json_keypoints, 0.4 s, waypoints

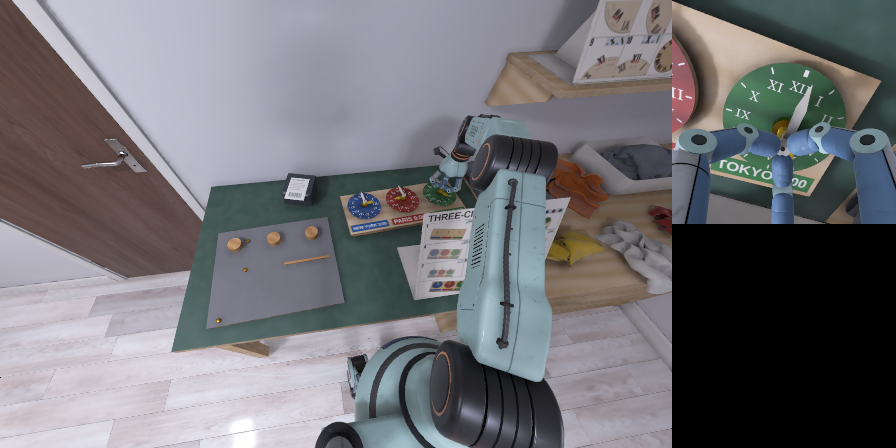R 605 -299 78, 0 0 -100, -12 -99 0, 9, tips 0 -12 132, 11 6 133, -12 5 132. Base. Head -7 56. Camera 40 201 733, 56 -7 -83, -13 -99 0
{"arm": {"points": [604.3, -298.9, 197.8, 606.2, -284.3, 77.8, 602.9, -313.2, 77.8], "thumb": [0.0, -12.3, 131.6], "index": [11.0, 5.9, 132.5], "middle": [-11.7, 5.3, 132.0]}, "base": [0.0, 0.0, 0.000], "head": [-0.128, 0.973]}

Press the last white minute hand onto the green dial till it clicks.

{"arm": {"points": [604.2, -298.9, 192.7, 605.9, -286.1, 72.7, 602.9, -311.4, 72.6], "thumb": [0.0, -10.4, 130.2], "index": [9.3, 5.5, 131.9], "middle": [-8.7, 5.2, 131.0]}, "base": [0.1, 0.0, 0.000]}
